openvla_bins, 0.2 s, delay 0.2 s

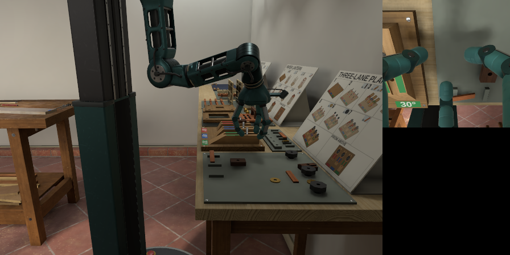R 198 14 852, 2 96 27, -54 24 -81, 50, tips 0 -34 153, 29 17 153, -29 17 152. Base. Camera 321, -1 -96 -26

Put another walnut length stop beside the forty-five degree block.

111 140 108 128 128 128 89 128 128 128 128 128 128 128 128 128 128 128 128
